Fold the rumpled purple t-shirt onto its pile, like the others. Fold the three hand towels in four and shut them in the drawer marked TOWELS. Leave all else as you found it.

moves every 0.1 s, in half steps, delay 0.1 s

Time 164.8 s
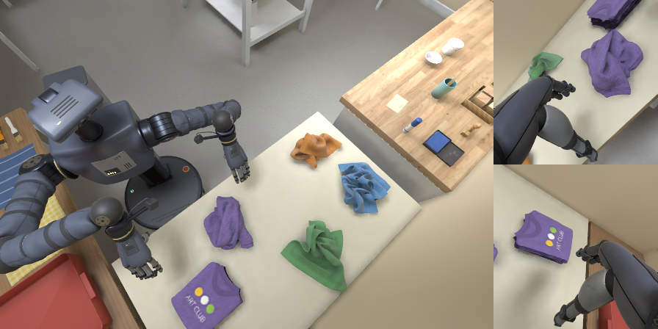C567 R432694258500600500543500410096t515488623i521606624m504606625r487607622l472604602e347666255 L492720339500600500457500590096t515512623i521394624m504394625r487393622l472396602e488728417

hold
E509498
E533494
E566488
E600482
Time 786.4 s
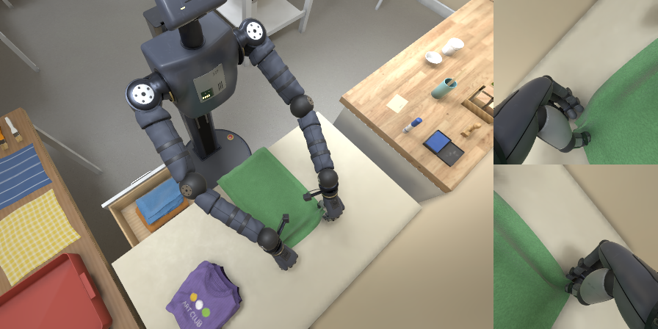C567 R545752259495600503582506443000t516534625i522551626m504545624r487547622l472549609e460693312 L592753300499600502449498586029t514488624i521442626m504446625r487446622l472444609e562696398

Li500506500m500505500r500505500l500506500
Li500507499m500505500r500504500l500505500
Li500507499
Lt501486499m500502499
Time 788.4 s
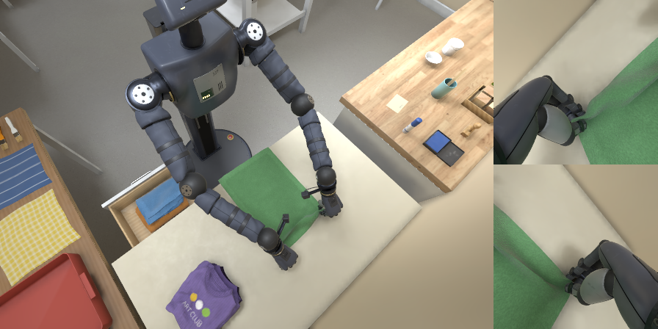C567 R545752259495600503582506443000t516534625i522551626m504545624r487547622l472549609e460693312 L590753302499600501449499586000t516469623i522453625m504455624r487453622l472451609e563697401

L499514507
L498514506
L498516506
L499514507
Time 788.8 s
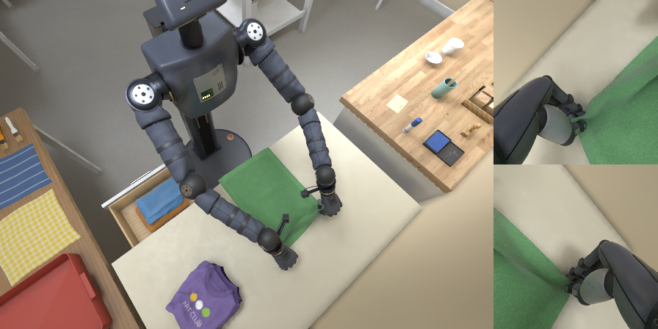C567 R545752259495600503582506443000t516534625i522551626m504545624r487547622l472549609e460693312 L590753303499600501449499586000t516469623i522453625m504455624r487453622l472451609e564698402

L499514507
L499516507
L499516507
L499514507
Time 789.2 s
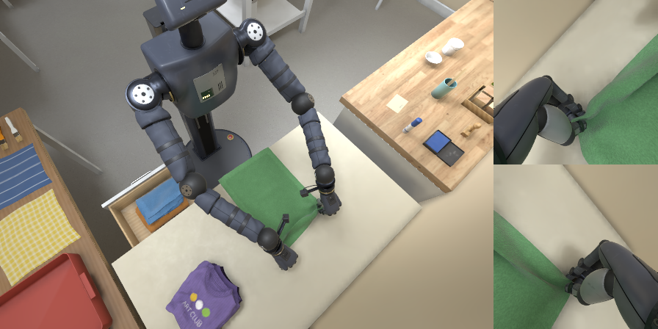C567 R545752259495600503582506443000t516534625i522551626m504545624r487547622l472549609e460693312 L589753304499600501449499586000t516469623i522453625m504455624r487453622l472451609e564699404

L499514507
L499516507
hold
hold
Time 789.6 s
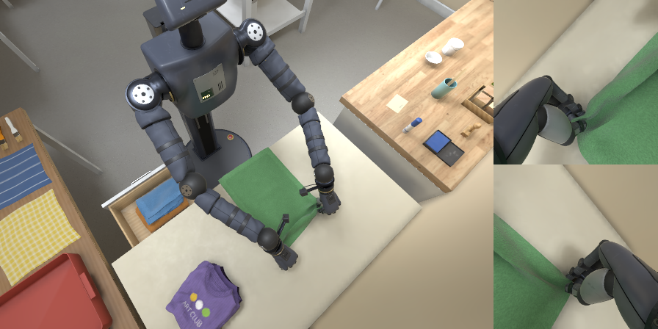C567 R545752259495600503582506443000t516534625i522551626m504545624r487547622l472549609e460693312 L588753305499600501449499586000t516469623i522453625m504455624r487453622l472451609e565699405

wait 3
L503514503
hold
hold
R498500499500500500500 L502500504
R497484500 L502486504
R495466503500500497500 L500466503498502499500t504467485
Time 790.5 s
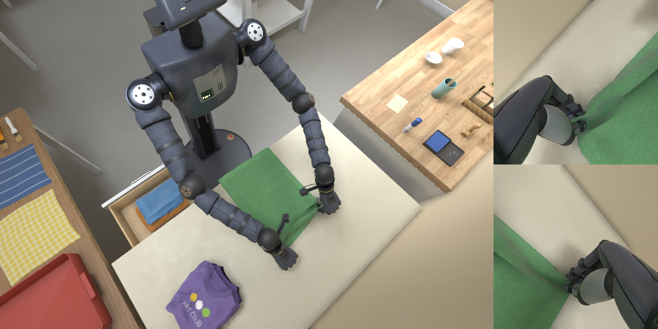C567 R544751259495600503582506443000t516534625i522551626m504545625r487547622l472549609e459694311 L589752305499600502449498586000t516469623i522453625m504455624r487453622l472451609e565699405

R492450506498498496500 L499450504497504497500
R487446513497498495500 L495444509497506497500
R486448517497498495500 L490450512497506497500
R482454522497496495500 L487458518496506499500
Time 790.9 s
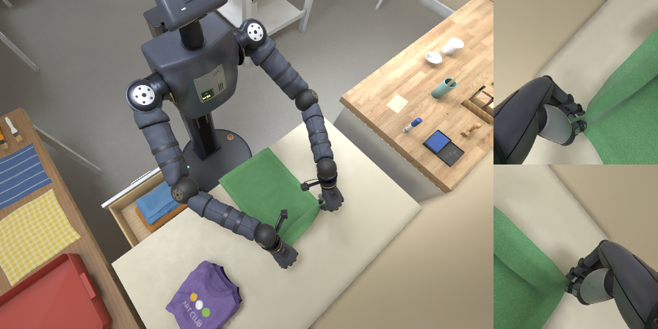C567 R543741261498600501583502444000t516534625i522551626m504546625r487547622l472549609e452694308 L588742307501600500452500588000t516469623i522453625m504455624r487453622l472451609e568698408

R478458526497496495500 L483464520496506499500
R474462531498498493500 L482466524494506498500
R472464534498496493500 L478468526494506498500
R469468537497496495500 L479472529494506498500
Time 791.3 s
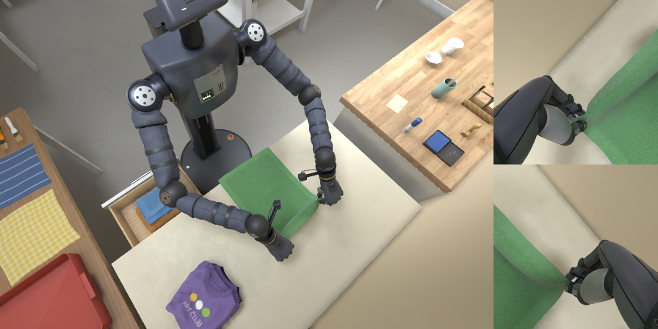C567 R538732267503600499584497446000t516534625i522551626m504546625r487547622l472549609e442697306 L584734311503600496456505589000t516469623i522453625m504455624r487453622l472451609e572698414

R469470537497496495500 L477472528494508498500
R471472538496494492500 L477476531494508498500e516498537
R468474538496494492500e450502495 L477478531494506498500
R468478538497494495500 L476480532496506499500
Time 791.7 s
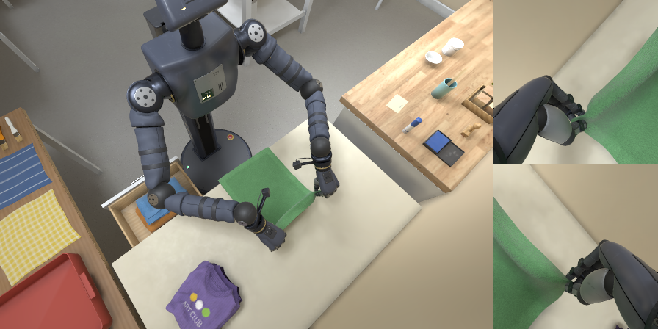C567 R532726275509600495586490449000t516534625i522551626m504546625r487547622l472549609e431699305 L580729317504599491460510591000t516469623i522453625m504455624r487453622l472451609e575698422

R467480540497494495500 L474480531496508499500
R468484541498494493500 L473486532494508498500
R467488543498494493500 L473490535494506498500
R466494544498494493500i496476488 L473494535494506498500
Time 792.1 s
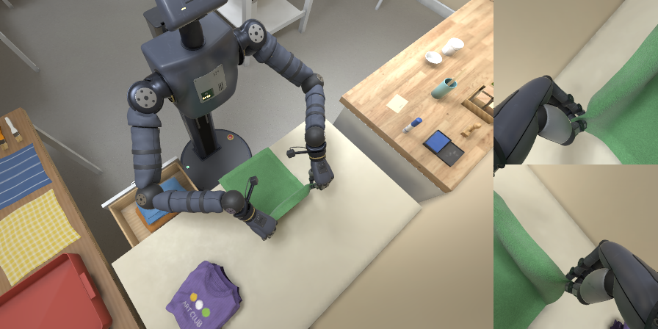C567 R525722283514599493587485453000t516535625i522551626m504545625r487547622l472549609e421700305 L574725324505599486465515593000t516469623i522453625m504455625r487453622l472451609e577699430

R464498543497492495500 L473498535494508498500
R464502543497492495500 L472500534493508499500
R464502543498492493500 L472502537493506499500
R467504543499492494500 L471502538496506499500
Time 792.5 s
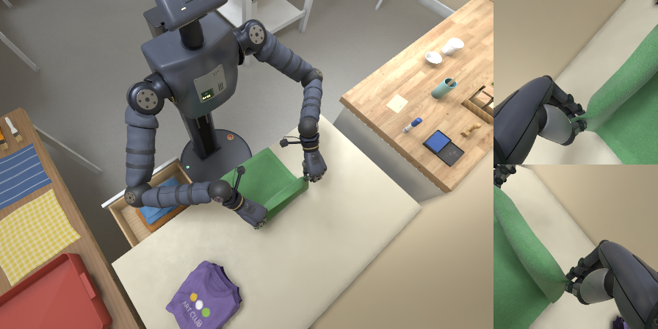C567 R517721293519598491589479459000t516535625i522551626m504545625r487547622l472549609e410702307 L568724331506598481470520593000t516468623i522452625m504455625r487453622l472451609e578700439

R466504542498492496500 L469502537496506499500
R464506543498492496500 L471504535494506498500
R464508543498492493500 L472506537494506498500
R464508543498494493500 L472506537493508499500
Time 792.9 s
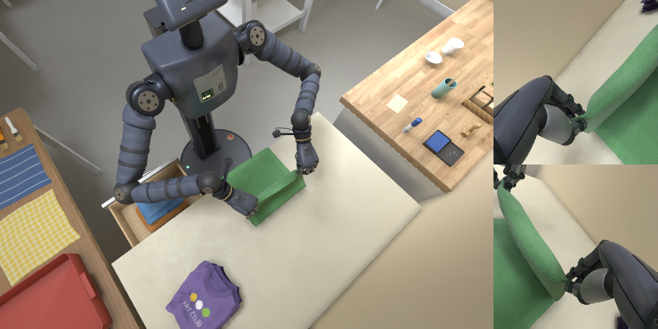C567 R510722302523597491590475464000t516535625i522551626m504545625r487547622l472549609e400702309 L562725339507597477475524594000t516468623i522452625m504455625r487453622l472451609e577702448

R466510542498494493500 L472508537493508499500i496520490
R467516540496494492500 L472512537491506498500e497498547
R467522540498494490500 L473516535491504498500
R468526538498494490500 L475520534491504498500
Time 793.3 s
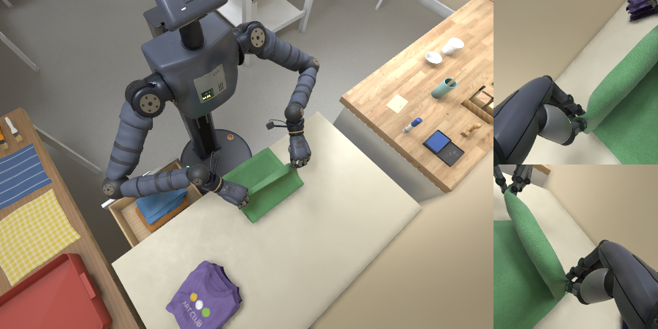C567 R503725311530595490590468469000t516535625i522552626m504545624r487547622l472549609e389702314 L556727347507595470480531593000t516468623i522453625m504455625r487453622l472451609e576702458

R469528537496494492500 L476522532490506500500
R469530537496496492500 L476524532490506500500
R469530537498496490500 L478526533491504498500
R469530537498498490500e455496535 L476526532490502497500
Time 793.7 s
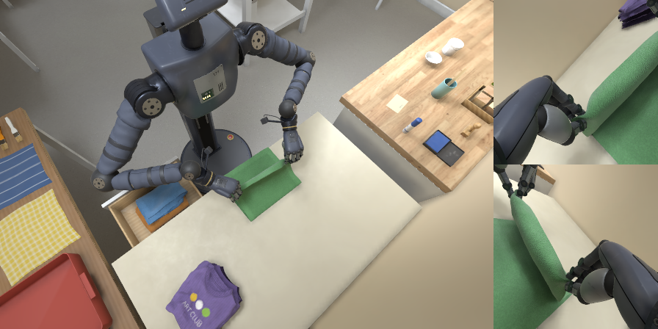C567 R496731319537592489588462473000t517535625i522552626m504545624r487547622l472549609e378702320 L550732354506593463483537591000t516468623i522452625m504455625r487453622l472451609e573703468

R469530537496500489500 L476526532488500498500
R469530537496502486500 L476528532486498498500
R470532540496504483500 L476528532486498498500
R471532538494506485500 L475530534487498497500t503468486
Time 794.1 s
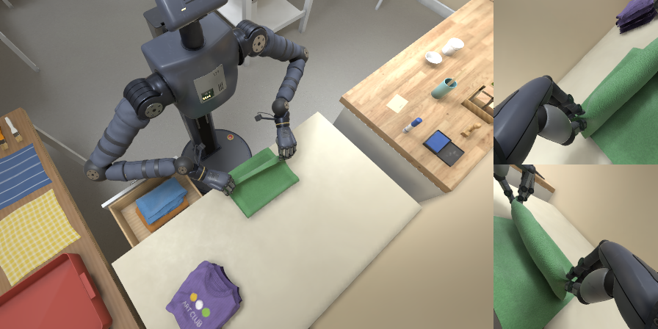C567 R490737327545588486584453474000t517535625i522552626m504545624r487547622l472549609e368702331 L545738360508589455484546587000t516468623i522452625m504455625r487453622l472451609e567705478

R471534535494508485500 L476530532487496497500
R473534532496508486500 L477532528487494497500
R476532529495510488500 L481530523487494497500
R482526522495510491500 L486526520491496498500
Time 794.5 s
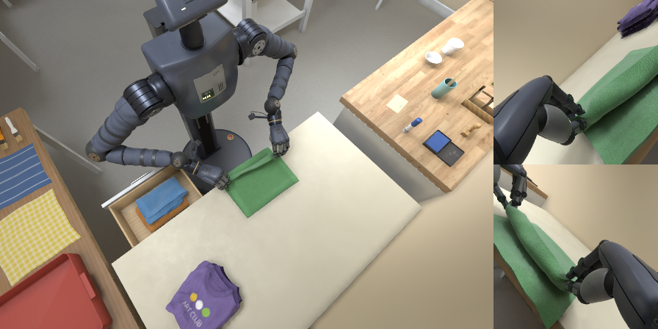C567 R484744334554582480577443471000t517536625i522552626m504544624r487547622l472549609e361709353 L540744367511584447482555582000t516468623i522452625m504455625r487453622l472451609e556710488

R487520515498508493500 L490520515494496498500
R495512506498504496500 L495510506
hold
hold
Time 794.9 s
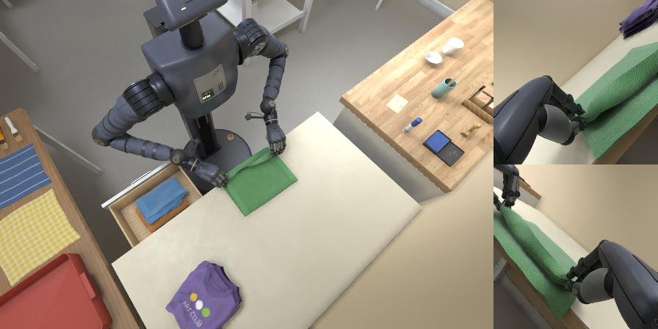C567 R482747337557579476572438469000t517536625i522552626m504544624r487547622l472549609e360712372 L538747369514581443481558579000t516467623i522452625m504454625r487453622l472451609e546713494

hold
hold
hold
L499498502
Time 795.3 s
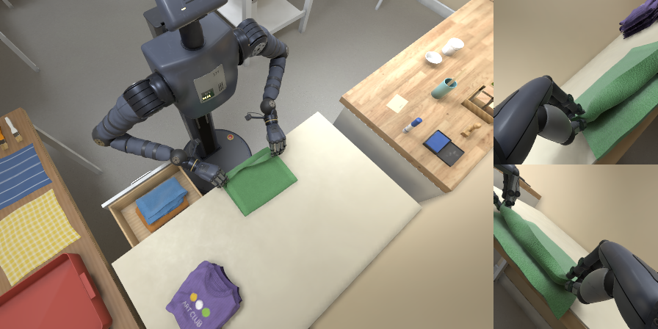C567 R482747337557579476572438469000t517536625i522552626m504544624r487547622l472549609e360712372 L539747369514581444481558579000t516467623i522452625m504454625r487453622l472451609e546713494

hold
hold
hold
R503498497504500508500 L504498495509500502500
R508498494507500514500 L508496491517498504500
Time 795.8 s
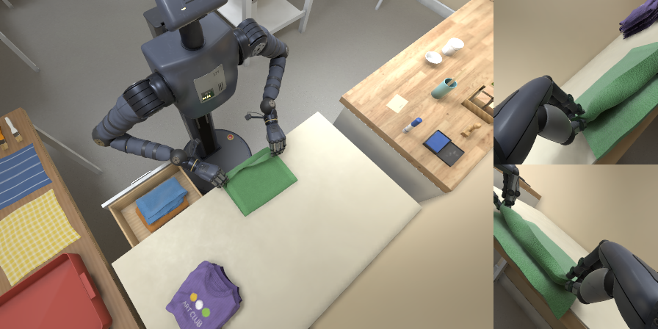C567 R482747337557579476572438469000t517536625i522552626m504544624r487547622l472549609e360712372 L538747369514581444481558579000t516467623i522452625m504454625r487453622l472451609e546713494

R509498489507502516500 L509494486522498505500
R508500491507502516500 L507496488520498507500e549488460
R503498497504500511500 L502498494513500503500
L501498498
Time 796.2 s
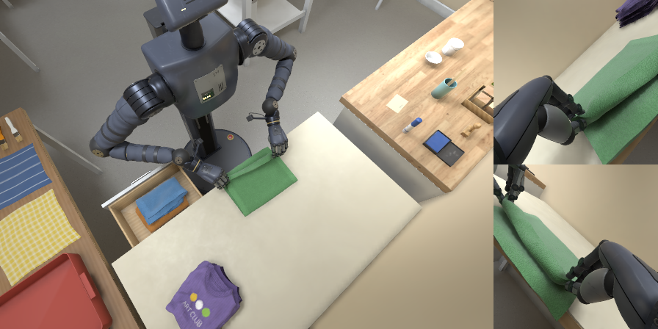C567 R483747335547586480578448465000t516536625i522552626m504544624r487547622l472549609e361711358 L540747367511589456478546586000t516468623i522452625m504455625r487453622l472451609e556711486

hold
hold
L500500500
Rt503535482i496477489m501495496r500501500l500501500 Lt503470487i497518491m501507495r500499500l500499500
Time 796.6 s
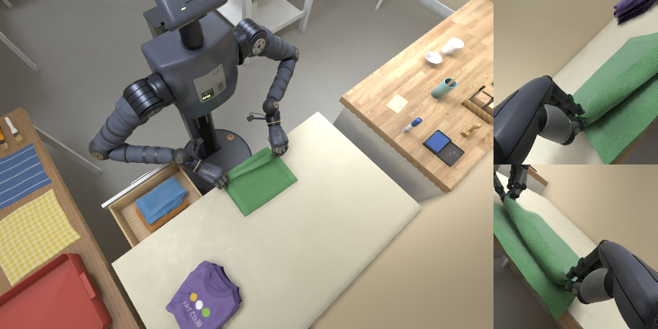C567 R483747335546587480579450465000t516536625i522552626m504544624r487547622l472549609e362711356 L540746367511590458478544587000t516468623i522452625m504455625r487453622l472451609e558711485

Rt501519492i498492496m500507500r500508501l498508501 Lt501484494i499504497m500495499r500491501l498490501
Rt499495499i499512500m499523502r499520502l498519501 Lt499504500i500482502m500478502r500482501l498478501
Rt499482500i499520500m500525502r500528501l499524500 Lt499515501i500474501m500475501r500477501l501476500
Rt499477501i499522499m501518501r500520500l501516499 Lt499519502i499479500m501481500r501484499l502483499
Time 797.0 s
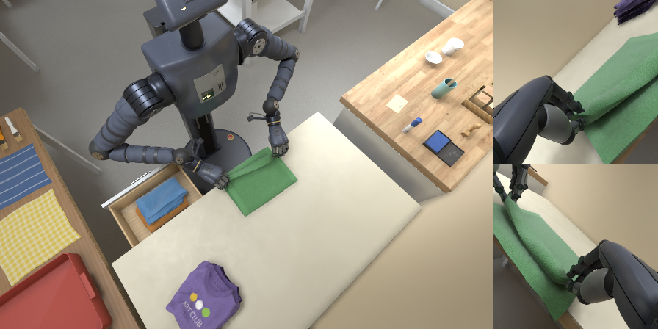C567 R483747335546587480579450465001t516538623i521555626m503553624r487556623l470558610e362711356 L540746367511590458478544587004t516465622i522446626m503446625r487444622l470441611e558711485

Rt499485501i500514499m501512500r501510498l501509499 Lt500512501i499487498m501488499r501491499l502492499
Rt500495500i500505499l502505499 Li500496499m501494500r500494499l501496499
hold
Rt500501500 Lt500499500
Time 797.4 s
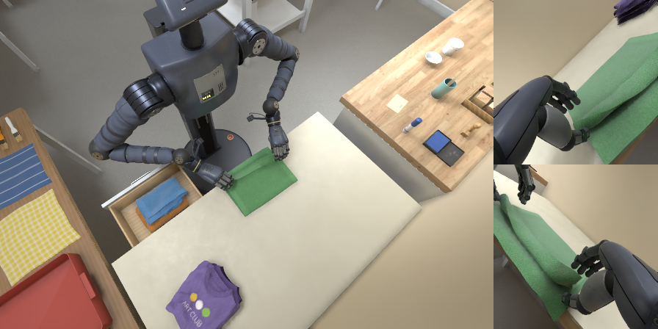C567 R483747335546587480579450465043t515517625i521576625m504574625r488576622l472576609e362711356 L540746367511590458478544587043t515482624i521425625m504425625r488426622l473423609e558711485

Rl500501500
hold
hold
hold
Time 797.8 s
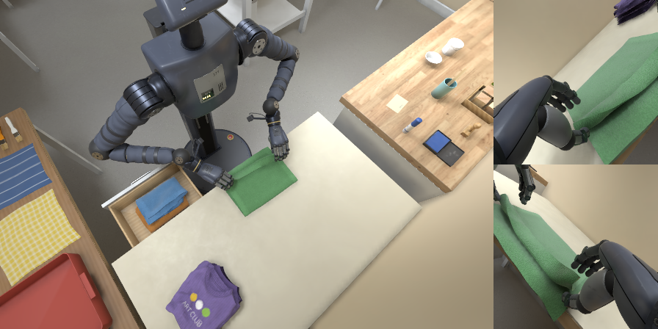C567 R483747335546587480579450465043t515518625i521576625m504576625r488576622l472578609e362711356 L540746367511590458478544587042t515482624i521424625m504424625r487424622l473422609e558711485

hold
L499500502
R497498503 L495498506
R494498508 L493496512499500502500
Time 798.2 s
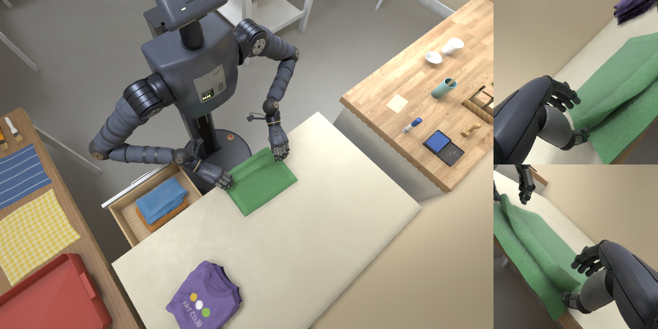C567 R483747335546587480579450465042t515518625i521576625m504576625r488576622l472578609e362711356 L540746367511590458478544587042t515482624i521424625m504424625r487424622l473422609e558711485

R491498511 L489496517
R489498514e490492512 L486496517
R487498513e489490514 L486498517
R487498513e489490514 L489498517
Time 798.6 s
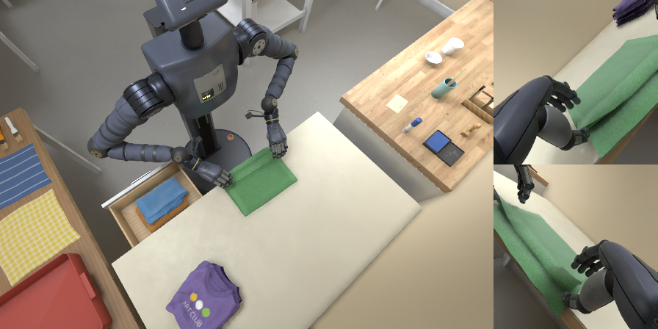C567 R482747337546587480579450465042t515518625i521576625m504576625r488576622l472578609e360710358 L538746370510590457478544587042t515482624i521424625m504424625r487424622l473422609e557710488

R492498509e493494512 L491500514
R495500506e496498507 L495500509
Re497500503
hold
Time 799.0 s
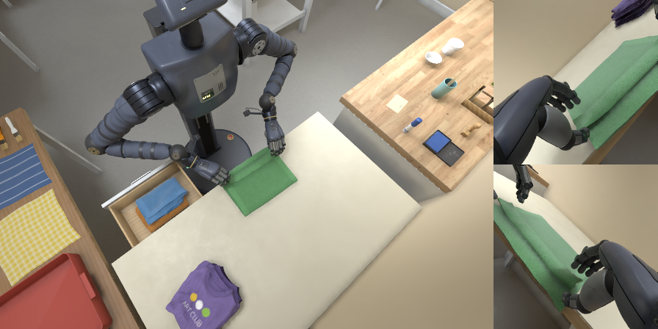C567 R480747340546587480579450465042t515518625i521576625m504576625r488576622l472578609e358708360 L536745373510590457478544587042t515482624i521424625m504424625r487424622l473422609e555708490

hold
hold
R506500492500498503500 L507500495503504500500
R511500483502494507500 L513500490507508501500
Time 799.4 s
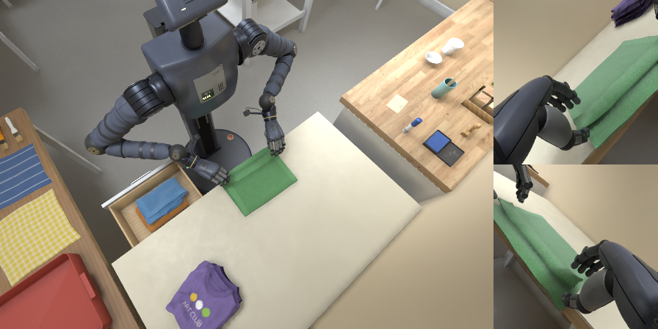C567 R480747339546587480579450465042t515518625i521576625m504576625r488576622l472578609e358708360 L536745373510590457478544587042t515482624i521424625m504424625r487424622l473422609e555709490

R516500472504488511500 L521500484510512500500
R518500466504486514500 L524500481513516500500
R519500464503484515500 L527500480514520502500
R518500466504482517500 L527500483517520501500
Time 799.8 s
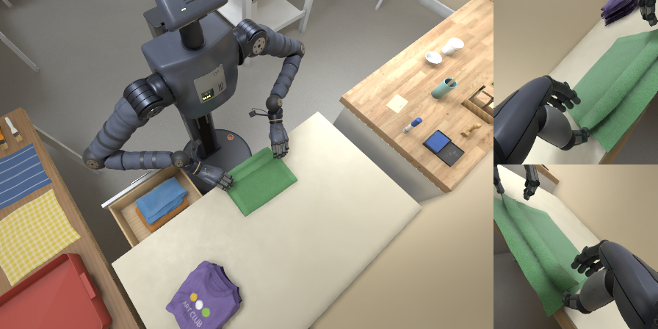C567 R483747334540591486586458471042t515518625i521576625m504576625r488576622l472578609e362706344 L540746370506593464487536592042t515482624i521424625m504424625r487424622l473422609e563704486

R516500469506480518500 L523498485517522501500
R515500473505480519500 L519498487517522501500
R511502481505480519500 L516500490517522501500
R507502488505480519500 L508500494517522501500
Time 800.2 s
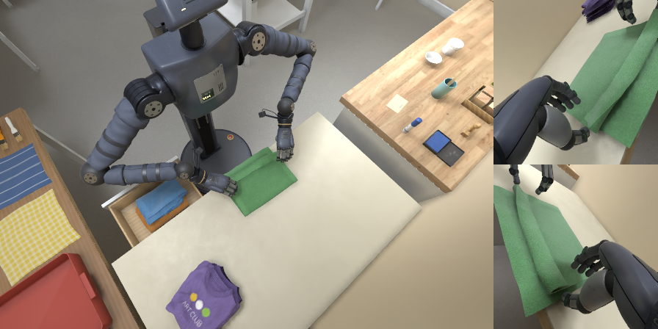C567 R486747328528596494594471484042t515518625i521576625m504576625r488576622l472578609e370698325 L545746367501597476503524597042t515481624i521424625m504424625r487424622l473422609e574696478

R505502494505486522500 L503504497520516501500
R503506500505494525500 L498508499524508499500
R501508506505498525500 L494514501523502498500
R499510507504500524500 L495516503520500498500
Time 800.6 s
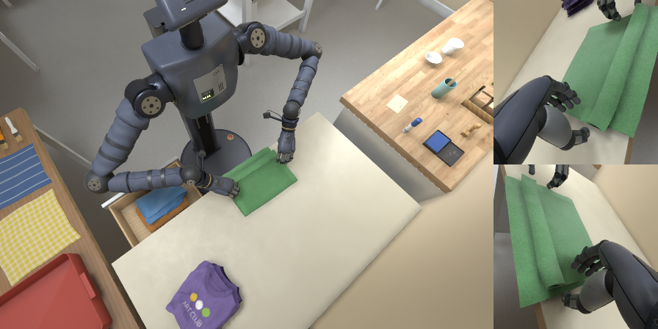C567 R486749327511599499599489491042t515518625i521576625m504576625r488576622l472578609e377695317 L545747367499600491512509599042t515481624i521424625m504424625r487424622l473422609e578693470

R496508507500500518500 L493516505514500499500
R496508507500500513500 L495512503511500499500
L496506502
R500500500500500503500
